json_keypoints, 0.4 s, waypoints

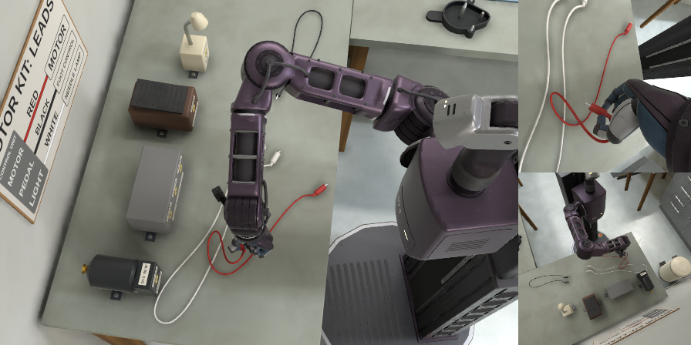R 442 -10 901, 50 28 -82, -78 -28 -57, 4, tips 15 26 90, 16 47 92, 5 37 56, -9 35 49, -18 34 45. Base. Camera 411 351 2079, -2 -41 -91, -99 10 -3
{"arm": {"points": [382.3, -43.4, 999.4, 451.6, -6.9, 907.7, 433.1, -13.5, 894.2], "thumb": [15.1, 25.5, 90.4], "index": [16.0, 46.8, 92.0], "middle": [5.1, 37.1, 55.9], "ring": [-8.8, 34.9, 49.4], "little": [-18.3, 34.0, 44.9]}, "base": [0.0, 0.0, 0.000]}

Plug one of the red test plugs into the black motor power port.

{"arm": {"points": [430.3, -21.1, 977.3, 498.0, 42.1, 900.3, 487.4, 33.0, 886.0], "thumb": [15.2, 28.0, 89.2], "index": [16.8, 42.4, 89.6], "middle": [5.1, 37.3, 55.5], "ring": [-8.4, 35.0, 48.7], "little": [-17.9, 33.9, 45.0]}}
